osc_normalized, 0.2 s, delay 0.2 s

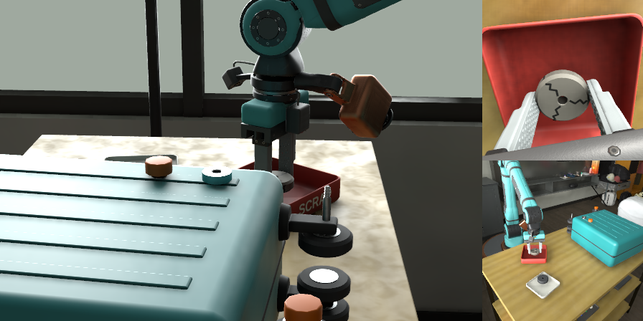R 618 -202 38, 0 0 -100, -57 -82 0, 52. Camera 717 856 463, -4 -94 -35, -100 5 0

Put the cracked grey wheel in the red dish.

[-0.001, 0.000, -0.002, 0.000, 0.000, 0.000, 0.24]
